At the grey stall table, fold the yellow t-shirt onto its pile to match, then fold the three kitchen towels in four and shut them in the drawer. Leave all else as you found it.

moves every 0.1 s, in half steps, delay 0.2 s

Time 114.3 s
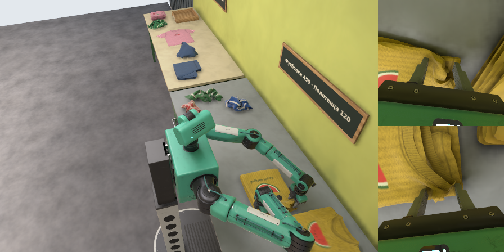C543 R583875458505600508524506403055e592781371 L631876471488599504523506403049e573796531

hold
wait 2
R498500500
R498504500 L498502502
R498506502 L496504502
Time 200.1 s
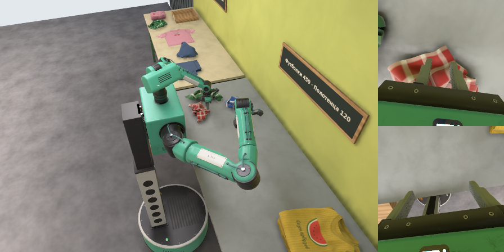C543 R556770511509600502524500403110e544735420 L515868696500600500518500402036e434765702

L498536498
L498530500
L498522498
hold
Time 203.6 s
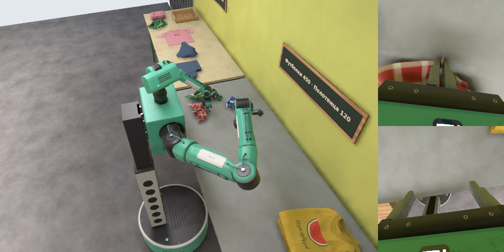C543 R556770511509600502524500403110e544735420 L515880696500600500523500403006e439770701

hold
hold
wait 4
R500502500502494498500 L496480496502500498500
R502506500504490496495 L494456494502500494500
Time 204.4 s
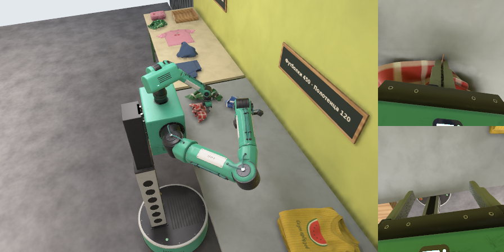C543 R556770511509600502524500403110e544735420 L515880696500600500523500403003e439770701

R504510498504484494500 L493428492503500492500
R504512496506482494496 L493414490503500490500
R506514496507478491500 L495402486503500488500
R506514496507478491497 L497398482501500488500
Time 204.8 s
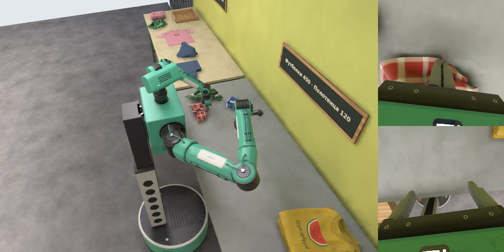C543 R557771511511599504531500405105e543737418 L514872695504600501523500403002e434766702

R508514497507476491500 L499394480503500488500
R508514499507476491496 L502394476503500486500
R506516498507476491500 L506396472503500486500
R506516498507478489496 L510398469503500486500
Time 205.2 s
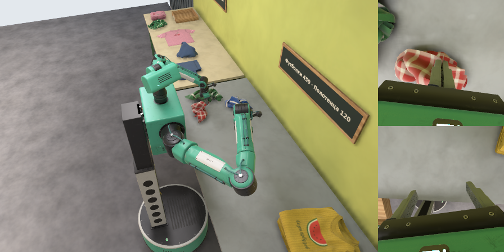C543 R559774511515598511546503411098e540740415 L514852692512599503523500403002e423757702

R506514498507478489500 L512398467503500486500
R506514498507476491497 L514398465503500484500
R506514498507476491500 L514400463505502484500
R506516498507478491496 L515400461505502484500
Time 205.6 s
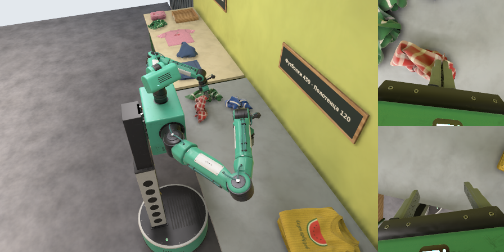C543 R561778511520596518560503420090e537743411 L516830686523597506524500403002e415750701

R506516500507478491500 L513400461503500484500
R506516500507476491496 L515400461503500484500
R506514500507476489500 L516400463505500484500
R506516498507478491497 L515400461505500484500
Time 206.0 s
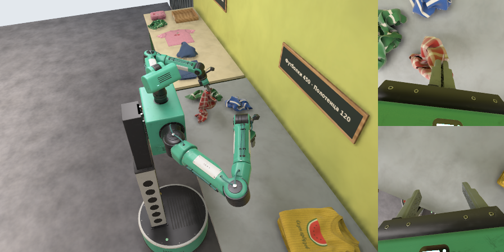C543 R562781511521594526573503431083e533747407 L519810679534594508523500403002e411747700

R504516498507478491500 L515402457503500484500
R504518498510478493497 L519404455503500484500
R502518500514478495500 L521406450503500486500
R504520502516480497497 L522408446503500488500
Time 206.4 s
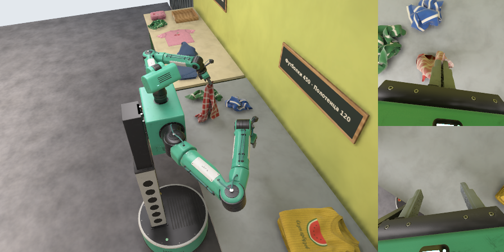C543 R564785511522591535583501445076e529750403 L522789671545589511523500403002e412747700

R502520502516480497500 L524410442503500488500e577512515
R502520500516482497497e483502489 L524414440503500488500e587504512
R500522500518482497500 L526416438503500488500e595496508
R500522498518480497496 L526414438503500488500e605494505
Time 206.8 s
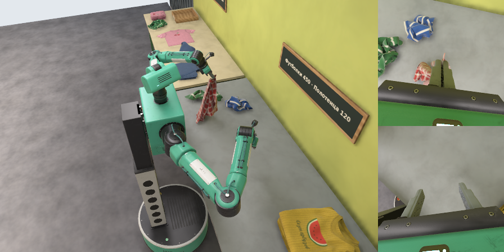C543 R565789512518587547591503458070e523752399 L527770660553584513523500403002e423750702

R500520498518480497500 L526414436503500488500e612484496
R502522500518480497497 L526416436503500490500
R500522500518480497500 L526416438503500488500
R500522500516480497497 L526416438501500488500
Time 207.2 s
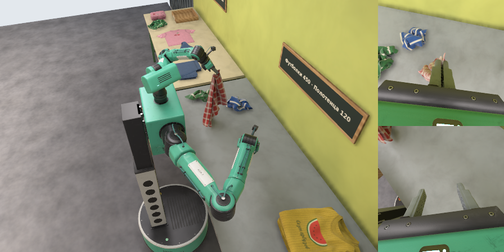C543 R565794512513580559596505472063e518753396 L533753647560579515523500403002e444748703

R500520500516480499500 L526416436501500488500
R500520500516480499497 L526416436503500488500e580430468
R500520498518482497500 L526416438503500488500e552410468
R498520498518482497497 L522414438503502488500e538402463
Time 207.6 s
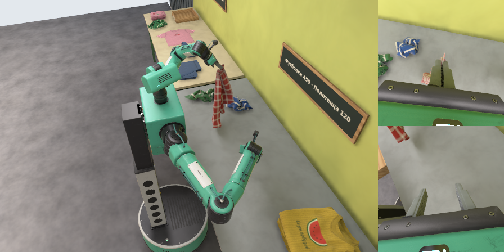C543 R566799512504572569599506487057e515755394 L538735634566573516524500403002e466741698

R498520498516480497500 L522414436503502488500e533404460
R498520500516480497497 L524416438503500488500e535412456
R500522502516480497500 L526416438503500488500e527414454
R500522500516480497497 L524418440503502488500e527422450
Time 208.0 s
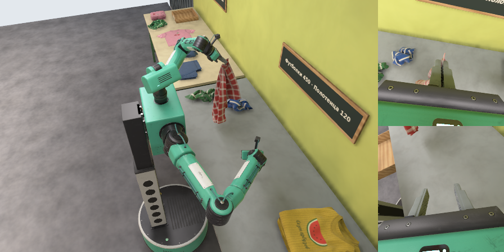C543 R566803512495563577600505502051e514758394 L544718621572567518523501403002e476721691

R498518500514482497500 L520422444501502488500e529438452
R496514500514484497500 L517432453501500490500
R496512500510488497500 L512448463501500492500
R498508500506492500500 L508462473502500494500e508468473
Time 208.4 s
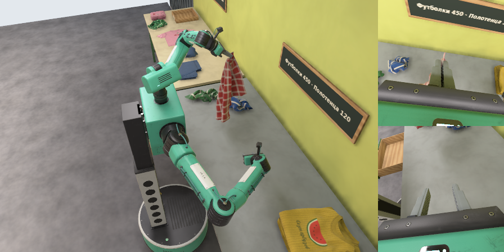C543 R567808512485555582599502516045e516761396 L550702609577561519523501403002e482704680

R498502502504496500500 L503478488e497478486
hold
R496498502
hold
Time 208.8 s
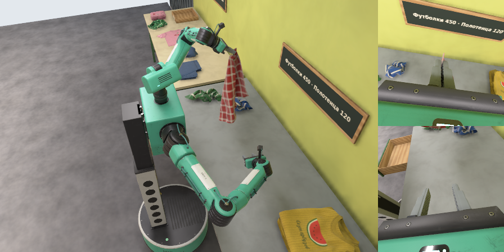C543 R567810511480550584597500523045e517764397 L552693602579558520524501403002e484697674

hold
hold
hold
L494500504
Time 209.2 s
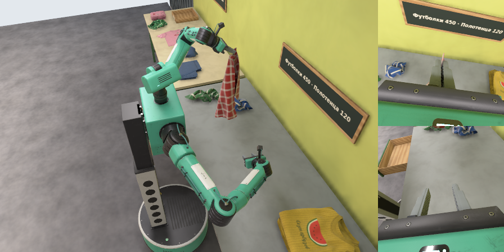C543 R567810512480550584597500523045e517764396 L552693603579558519523500403002e484697674

hold
hold
hold
hold
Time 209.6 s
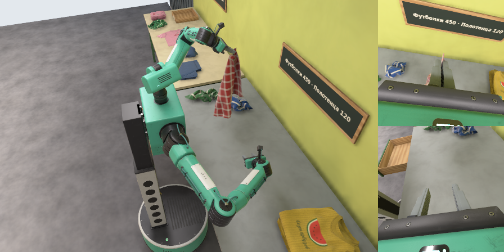C543 R567810511480550584597500523045e517764396 L552694603579558519523501403002e484698674

hold
hold
hold
hold
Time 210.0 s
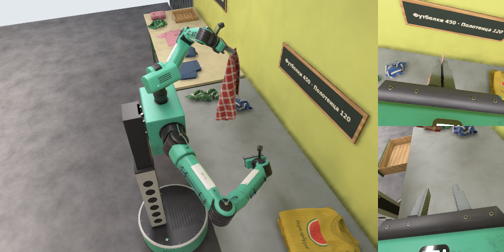C543 R567810511480550584597500523045e517764396 L552694603579558519523501403002e484698674

hold
hold
hold
hold
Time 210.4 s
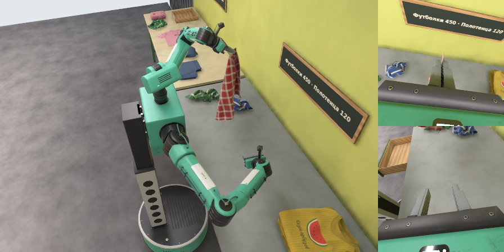C543 R567810512480550584597500523045e517764396 L552694603579558519523501403002e484698674

hold
hold
L496498502500500498500
hold
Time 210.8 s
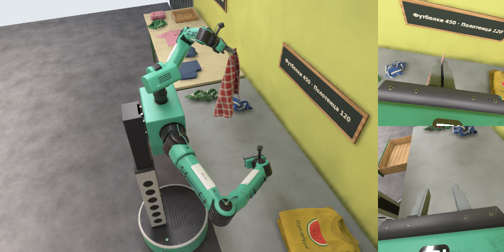C543 R567810512480550584597500523045e517764396 L552694603579558519523501403002e484698674

hold
hold
hold
hold
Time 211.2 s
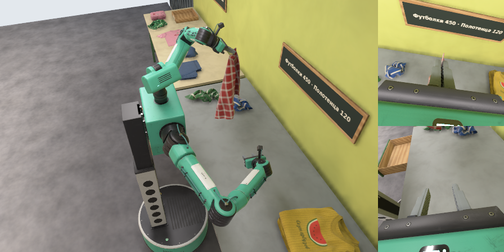C543 R567810512480550584597500523045e517764396 L552693603580557519523500403002e483698675

hold
hold
hold
hold
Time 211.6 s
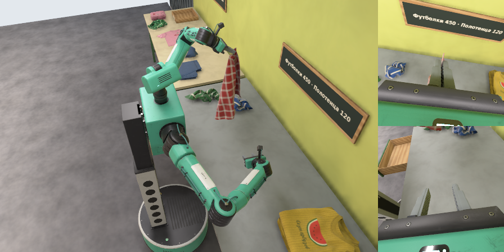C543 R567810511480550584597500523045e517764396 L552693603580557519523500403002e483698675

hold
hold
hold
hold
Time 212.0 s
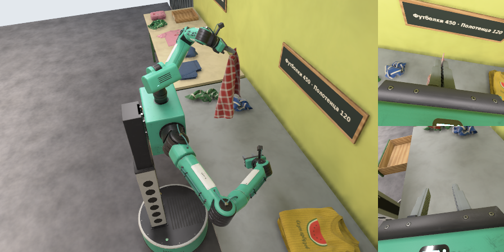C543 R567810512480550584597500523045e517764396 L552693603580557519523500403002e483698675

hold
hold
hold
hold
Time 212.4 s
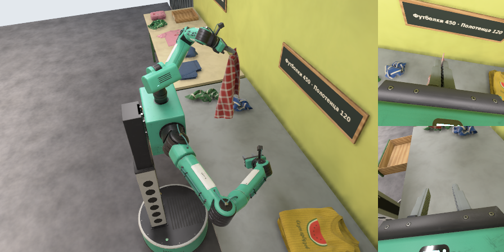C543 R567810512480550584597500523045e517764396 L552693603580557519523500403002e483698675

hold
hold
hold
hold
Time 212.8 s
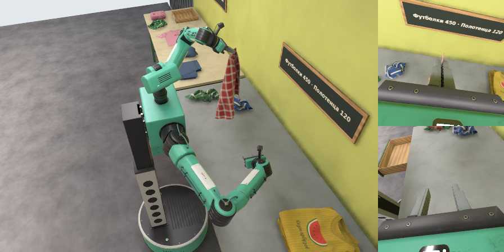C543 R567810512480550584597500523045e517764396 L552693603580557519523500403002e483698675

hold
hold
hold
hold
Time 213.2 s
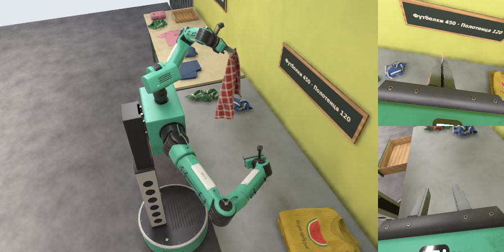C543 R567810512480550584597500523045e517764396 L552693603580557519523500403002e483698675

hold
hold
hold
hold
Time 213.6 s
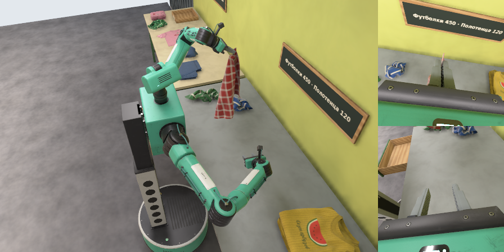C543 R567810512480550584597500523045e517764396 L552693603580557519523500403002e483698675

hold
hold
hold
hold
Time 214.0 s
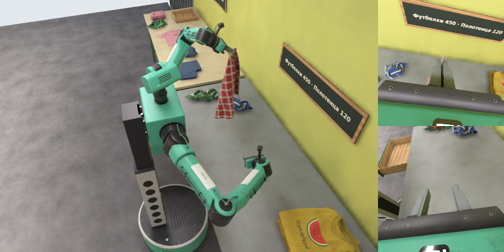C543 R567810512480550584597500523045e517764396 L552693603580557519523500403002e483698675

hold
hold
hold
hold
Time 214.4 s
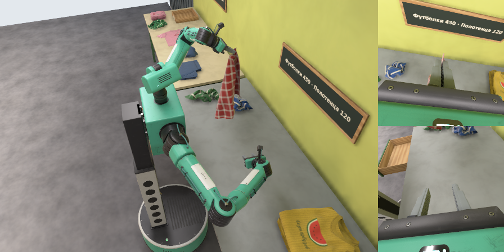C543 R567810512480550584597500523045e517764396 L552693603580557519523500403002e483698675

hold
hold
hold
hold
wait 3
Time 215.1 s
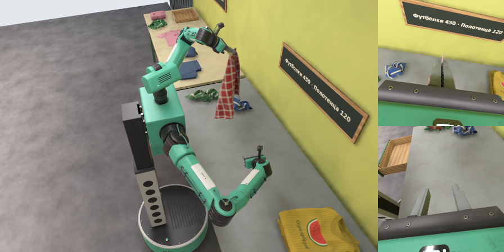C543 R567810512480550584597500523045e517764396 L552693603580557519523500403002e483698675

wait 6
L496502500498506504500
L496508500497512508500
L496512502497516514500
L496514504497520516500
L496516504497524518500
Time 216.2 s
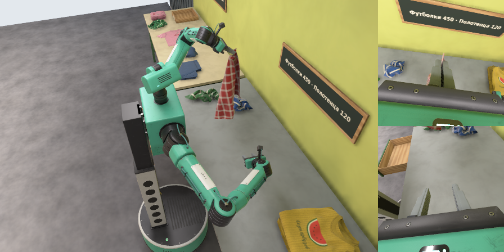C543 R567810511480550584597500523045e517764396 L552695603578561514518500402002e484699676

L498518504497526520500
L498518502499526520500
L498518502501526520500
L496518500501526518500
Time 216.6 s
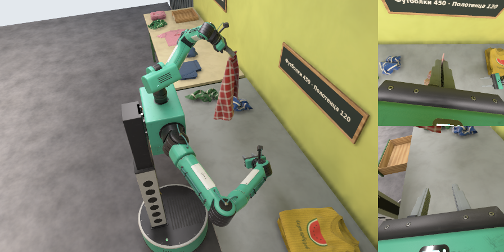C543 R567810512480550584597500523045e517764396 L552698603570571501501500400002e484704678

L496518502501526518500
L496518502503528518500
L496516502503528518500
L496516500505528518500
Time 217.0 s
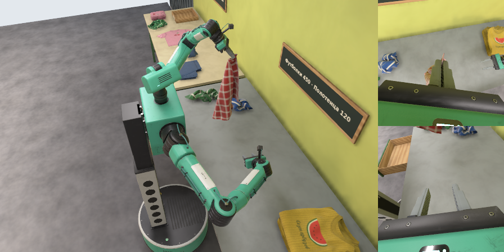C543 R567810512480550584597500523045e517764396 L552703603559580489482500402002e486708680

L496516500505528516500e510508497
R498498500 L498514500507528516500
L496512502507528514500
L496514502507528514500
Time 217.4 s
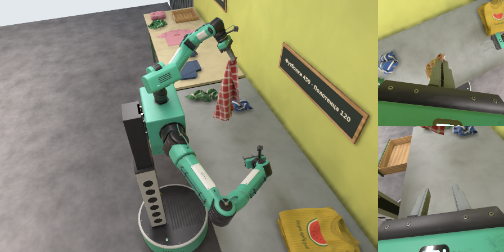C543 R567810512480550584597500523045e517764396 L552706603546587481463500407002e488711680

L496514502507528512500
L498512502507530512500
L496512500509530511500e511498491
L496514500509530511500e501486492
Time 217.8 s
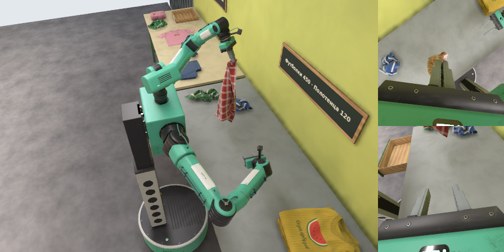C543 R567810512480550584597500523045e517764396 L552709603534592478444500417002e491713679

L496512500509530509500e503488492
L496510500509532507500e505492492
L496512502511532507500e503486490
L496512502511532507500e499480490
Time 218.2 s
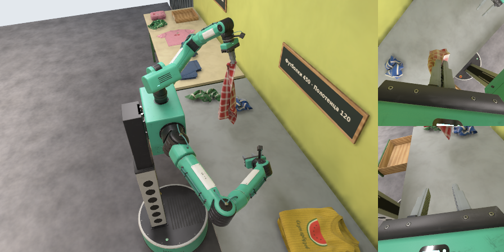C543 R567810511480550584597500523045e517764396 L552712603521595477427500431002e492711677

L496512500511532507500e499478488
L496510500510532505500e499478488
L496510502510532505500e501480486
L496510502510534503500e505486488
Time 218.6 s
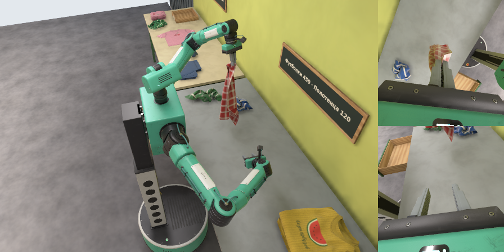C543 R567810512480550584597500523045e517764396 L552715603511597481413500450002e492707675

L498510502510534503500e507488487
L498508500510534501500e503482486
L496508500508534501500e497478486
L494506500508534501500e497480488
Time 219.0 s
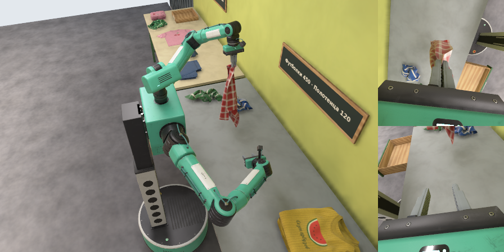C543 R567810511480550584597500523045e517764396 L552717603505599486404500472002e492704673

L496504502508532501500
L496506502506532500500e501488490
L498508502506534500500e495484490
L496504502506534500500e497486490
